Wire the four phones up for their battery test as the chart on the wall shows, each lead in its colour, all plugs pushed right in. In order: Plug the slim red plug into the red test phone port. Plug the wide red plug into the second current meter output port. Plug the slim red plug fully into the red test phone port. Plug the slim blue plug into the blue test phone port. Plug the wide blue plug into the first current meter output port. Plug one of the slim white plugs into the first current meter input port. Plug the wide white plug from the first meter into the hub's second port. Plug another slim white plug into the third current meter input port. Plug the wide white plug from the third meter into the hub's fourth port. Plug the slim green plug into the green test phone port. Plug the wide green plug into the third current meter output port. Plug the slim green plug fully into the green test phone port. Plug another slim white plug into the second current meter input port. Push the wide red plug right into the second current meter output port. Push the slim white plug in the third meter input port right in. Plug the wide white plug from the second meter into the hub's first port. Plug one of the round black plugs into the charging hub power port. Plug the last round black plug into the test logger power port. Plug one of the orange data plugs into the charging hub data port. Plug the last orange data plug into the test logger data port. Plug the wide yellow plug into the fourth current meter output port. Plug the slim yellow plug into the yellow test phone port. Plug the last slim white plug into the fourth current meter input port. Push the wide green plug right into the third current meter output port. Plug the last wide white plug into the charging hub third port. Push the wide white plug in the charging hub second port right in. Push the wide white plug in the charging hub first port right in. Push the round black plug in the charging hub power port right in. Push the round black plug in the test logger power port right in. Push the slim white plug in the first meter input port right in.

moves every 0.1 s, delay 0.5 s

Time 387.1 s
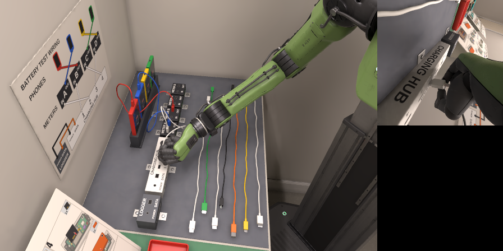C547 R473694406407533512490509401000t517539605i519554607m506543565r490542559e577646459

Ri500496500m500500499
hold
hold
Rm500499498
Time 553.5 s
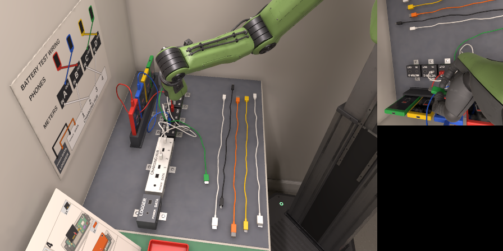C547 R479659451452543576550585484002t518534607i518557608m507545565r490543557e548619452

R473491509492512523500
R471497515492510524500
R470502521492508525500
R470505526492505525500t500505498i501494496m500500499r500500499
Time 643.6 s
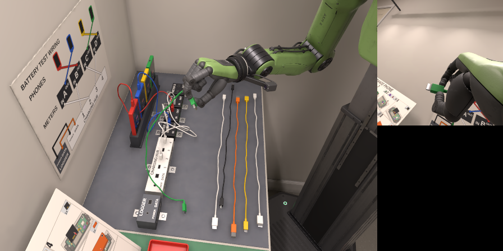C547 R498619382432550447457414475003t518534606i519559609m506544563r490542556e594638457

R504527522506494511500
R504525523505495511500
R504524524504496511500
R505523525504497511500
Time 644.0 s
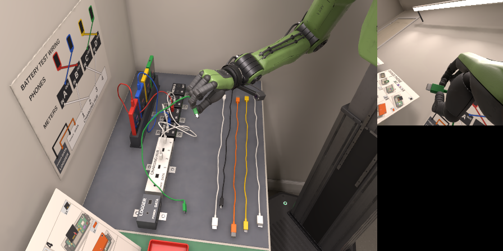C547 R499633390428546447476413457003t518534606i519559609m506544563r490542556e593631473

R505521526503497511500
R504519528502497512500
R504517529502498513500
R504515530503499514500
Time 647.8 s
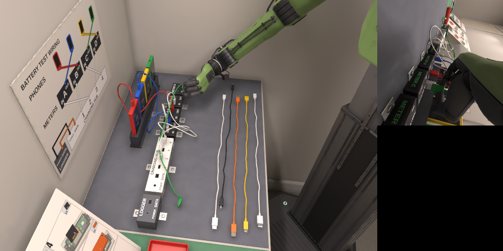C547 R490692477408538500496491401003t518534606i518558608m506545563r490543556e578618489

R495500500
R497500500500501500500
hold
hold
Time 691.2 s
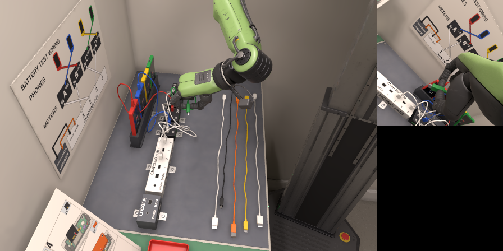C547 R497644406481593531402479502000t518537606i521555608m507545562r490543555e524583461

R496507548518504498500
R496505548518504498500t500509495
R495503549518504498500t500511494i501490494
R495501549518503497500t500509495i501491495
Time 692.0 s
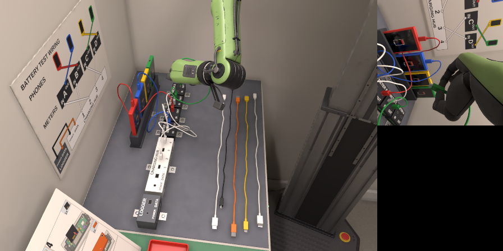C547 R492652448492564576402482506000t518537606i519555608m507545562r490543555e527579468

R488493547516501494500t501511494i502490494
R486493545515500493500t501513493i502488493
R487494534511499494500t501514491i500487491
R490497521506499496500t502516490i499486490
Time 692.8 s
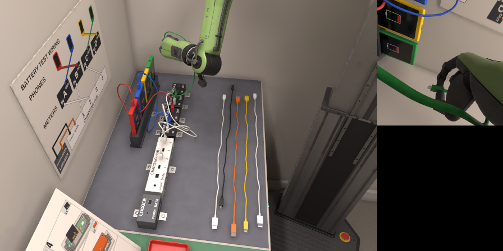C547 R485648491502521598400493504000t517537607i521554608m507545562r490543555e528573472

hold
hold
R494500506501499499500
R486501512501499498500t500510494
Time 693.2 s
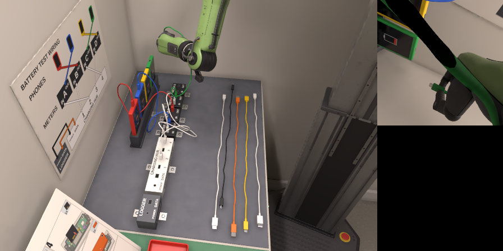C547 R483647495502518598400496503000t517537606i519555608m507545562r490543555e528572472

R476506514499498497500
R469512510495497497500
R466517503490498499500t501511494i501489493
R468521496487499502500t501513493i501488492
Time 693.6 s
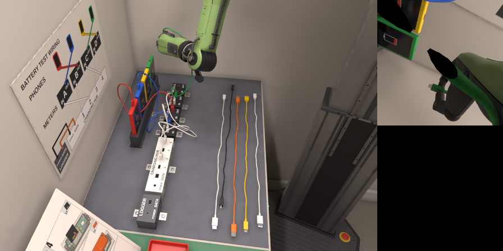C547 R482647495502518598400496503000t518536607i520554608m506546562r490543555e528572472

R478518494488501503500t501515491i502486490
R488512496491501503500t502517490i504484489
R495506498495501502500t502519488i504482487
R499502499498500501500t501515491i503486490
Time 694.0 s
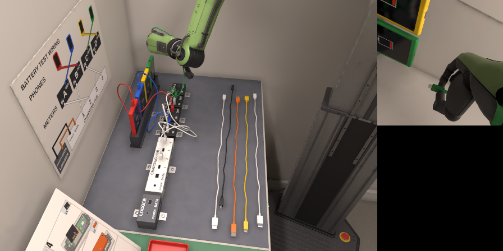C547 R471651500500521598400500500000t517537607i520555608m506546562r490543555e527574471

Rt500510495i502490494m500500499
R500499500t500509495
Rm500499500
hold
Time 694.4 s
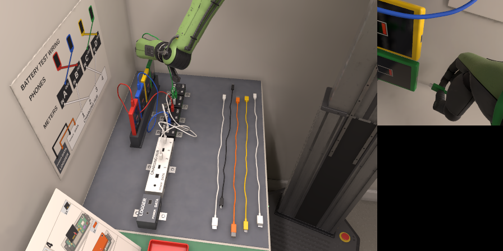C547 R463658498501536593400497502000t517537606i519554608m507546562r490543555e527579468

hold
hold
hold
R499503500499502500500
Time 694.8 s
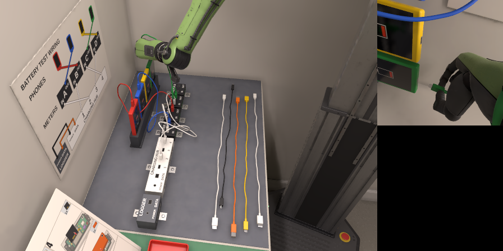C547 R463658498500537593400496502000t517537607i520555608m507546562r490543555e527580468

R498508500499503499500
R497510500498503498500
R498509500498502498500
R499506501498501499500
R500504500
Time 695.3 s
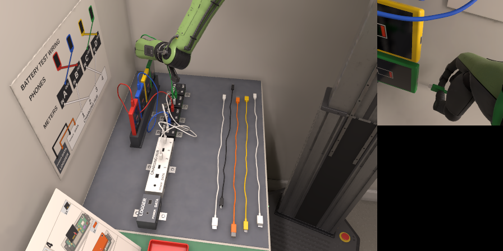C547 R463658498501537593400496502000t517537607i520554608m507545562r490543555e527579468

R501502500
hold
hold
hold
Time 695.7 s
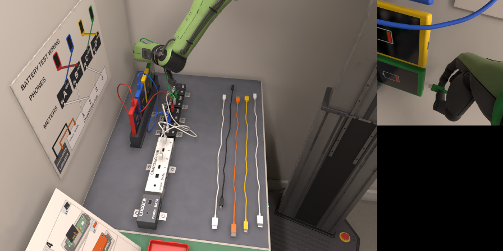C547 R462662498505539592400499506000t517537607i520554608m507545562r490543555e528584466

R500501500499500501500
R500502501498501502500
R500502501
R500502500
R500502500500500499500
R500501501
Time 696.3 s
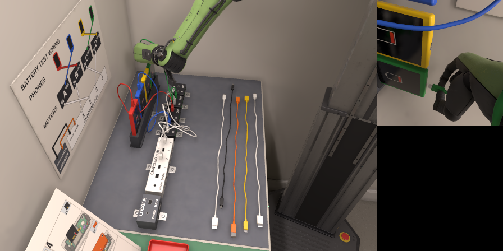C547 R462663498505540592400499506000t517537607i520554608m507545562r490543555e529585465

hold
R500500500
R501500499
R501500498
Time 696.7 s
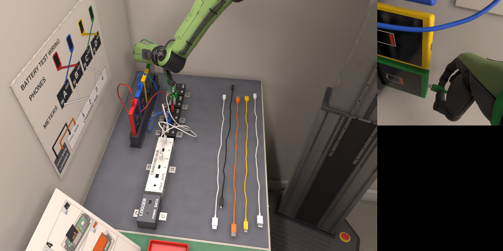C547 R462664498506542591400497507000t517537607i520554608m507545562r490543555e529586465

R501500499
hold
R500501501
R499501501499500500500
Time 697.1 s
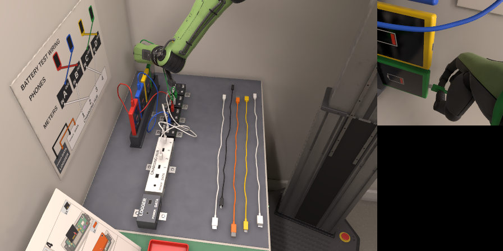C547 R462664498506542591400498507000t517537607i520554608m507545562r490543555e529586465

hold
R500501500t502512493i501488492
Rt502514492i501487491
Rt503516491i502485490
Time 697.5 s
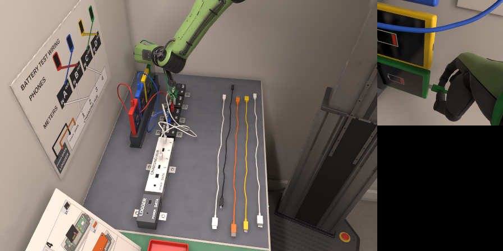C547 R462664498506542591400498507000t516537607i520554608m507545562r490543555e529586465

Rt503518489i503483488
Rt504515492i503485490
Rt504516490i504483488
R501500498t504519488i504481485
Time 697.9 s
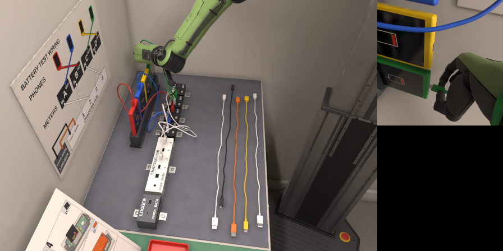C547 R462665498506542590400498507000t516537606i520555608m507545562r490543555e529586465

R501500498t504515491i504485489m500501500
R501501498t503511495i502489493m500501499r500500499
R502501498t503510495m500501500
Rt504512494i503487492r499500500
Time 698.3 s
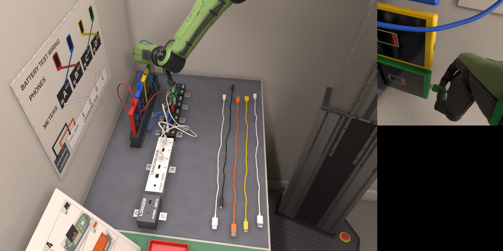C547 R462665498506542590400498507000t516538606i519554608m507545562r490543555e529586465

R502502498t504514492i502485489r500500501
R501503497500500499500t504516491i503483488m500499501
Rt504518489i504482487
R501503497499500500500t505519488i505481486
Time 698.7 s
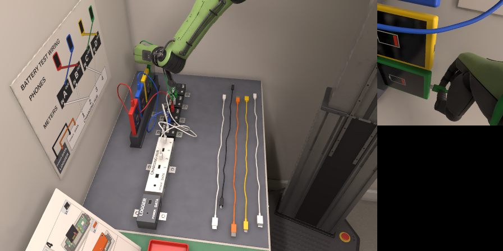C547 R462665498506543590400498508000t516538606i519554608m507545562r490543555e529586465

R501504497
hold
R502504497
hold
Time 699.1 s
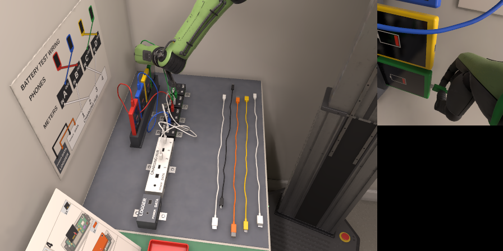C547 R462665498507542590400499508000t516538606i519554608m507546562r490543555e529587465

R502505497499499499500
hold
R502505497
hold
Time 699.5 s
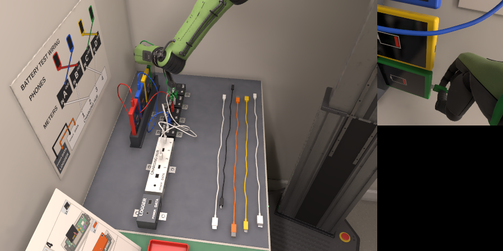C547 R462665498507543590400498508000t515538605i519554608m507545563r490543556e529587464

R502505496500500499500
hold
hold
hold
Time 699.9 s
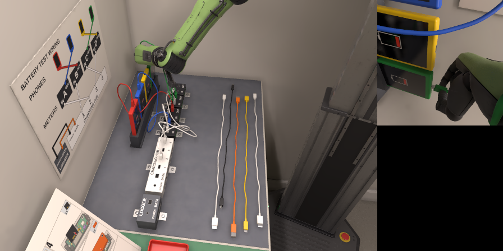C547 R462666498507543590400499508000t514539605i519554608m507545563r490543556e529587464

R502502499
R501499500501499500500
R500498500
R500497500i504482487
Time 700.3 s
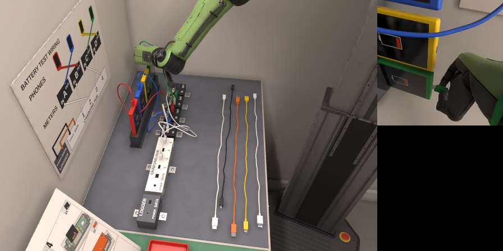C547 R462666497507543590400499509000t513539605i519554608m507545563r490543556e529588464

R500495500501500500500
R500494501501500501500
Rt505515491i503485490
R500498500501500500500t504510494i502489493m500501499r500500499
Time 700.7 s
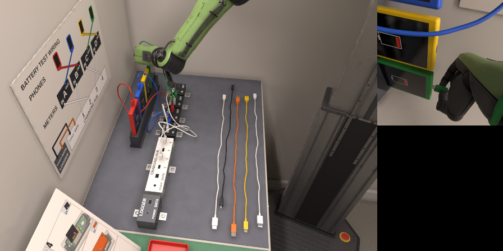C547 R462666498507543590400499508000t513539605i519554608m507545563r490543556e529587464

Rt504508496i501491495
hold
hold
R500489501502500503500
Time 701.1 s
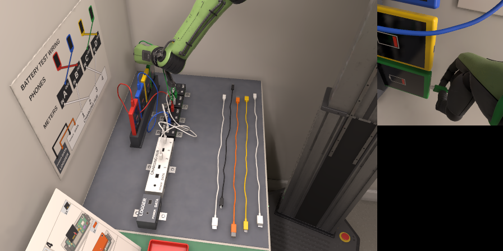C547 R462665498506542590400498508000t514539605i519554608m507545563r490543556e529586465

R500478502505501506500
R500473502506501508500
R501474501506501508500
R501475499506501508500
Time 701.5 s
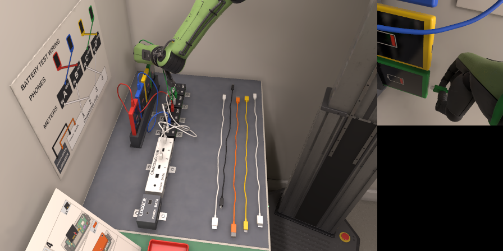C547 R462664498506542591400498508000t514538605i519554608m507546562r490543555e529586465

R501475497506500508500
R502475496506499508500
R503477496506499507500t504510495i502490494m500499501r500500501
R503486498504500504500t504509496i502491495
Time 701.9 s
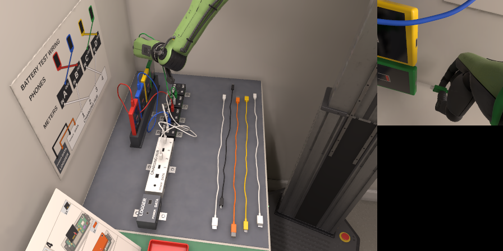C547 R461657499504537593401490508000t514538605i519554608m507546562r490543555e527581466

R501495500
hold
Rt503509495i499492495
hold
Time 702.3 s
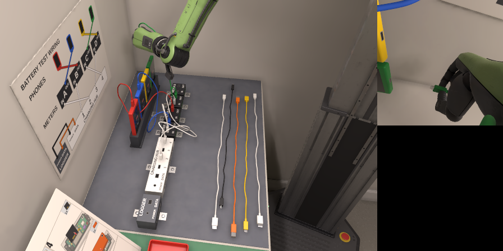C547 R462646498500529596403477507000t514538605i519554608m507546562r490543555e524575467

R501502500
R501508500e500509500
R501517500e500517500
R500525500e500524500
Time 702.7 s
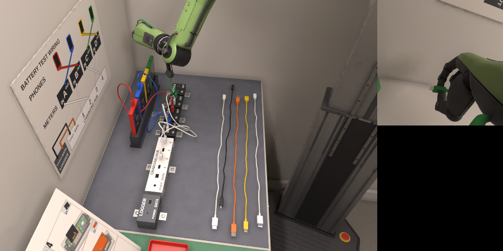C547 R462642498499526597404474506000t515538605i522554608m507545563r490543556e523573467

R499528500e501526500
R499527499e501525500
R500525499e501524500
R501523500e500522500
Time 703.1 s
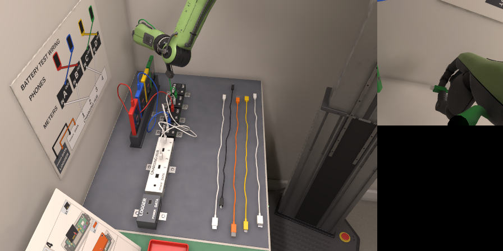C547 R462643498499526597404474506000t514538605i520554608m507545563r490543556e524574467

R501519500e499520500
R500511500e499513500
hold
hold
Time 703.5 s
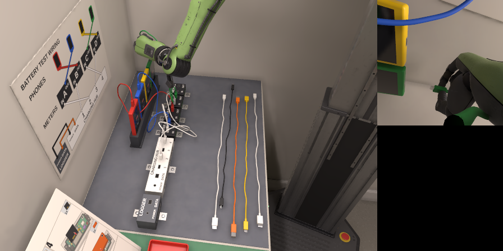C547 R462655498499527596403475506000t514538605i520554608m507545563r490543556e524585467

hold
hold
hold
R499503500500502500500
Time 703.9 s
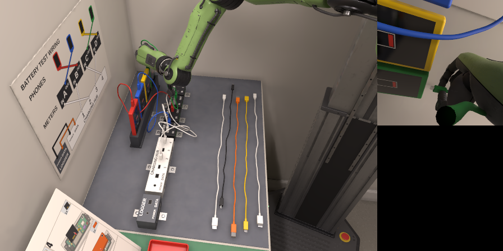C547 R462663498499526597404474506000t514538605i520554608m507545563r490543556e524593467

R499505500499504499500
R500506499
R500504500499500499500
hold
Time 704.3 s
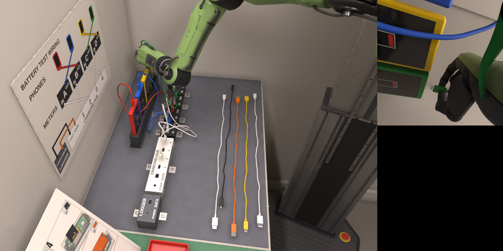C547 R462662498499526597404474506000t514538605i520554608m507545563r490543556e524593467

R500501501
hold
hold
R501501499
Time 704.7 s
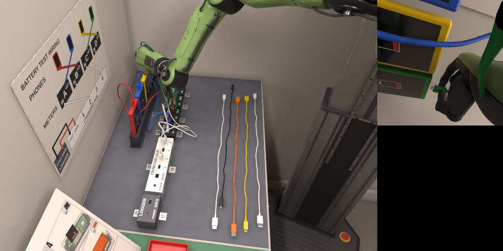C547 R462664498503527596404475510000t514538605i520554608m507545563r490543556e524596467

R501501498
R500501499500499500500t504510495i501491494
Rt504512494i501489493
R500501500500500500500t504509496i501492495
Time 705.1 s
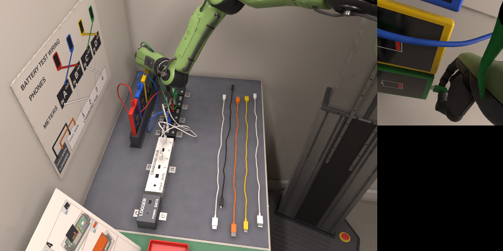C547 R462665498502527596403476509000t514538605i520554608m507545563r490543556e524596467

R500501500
R500501500499500500500t504510495i500490494
R500502500t505512493i502488492
Rt505514492i501486491
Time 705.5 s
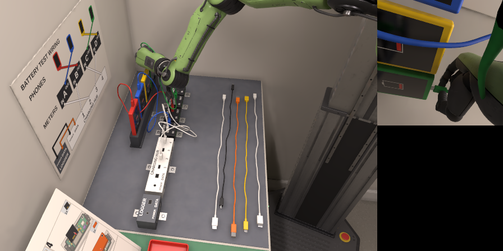C547 R462665498502528596403476509000t514538605i520554608m507545563r490543556e524596467

Rt506515491i500485489
R500500499t507517490i504482488
Rt507518489i504482486
R500500500500499500500i504482487
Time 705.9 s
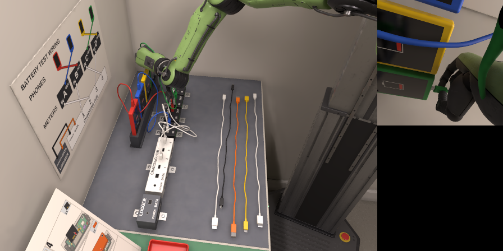C547 R462665498502528596403476509000t513538605i521554608m507545563r490543556e524596467

R500499501500497499500
R500499501500496498500
R500499501501495497500t507516491i503484488
R499499502501496497500t507511494i503487492m500501499r500500499
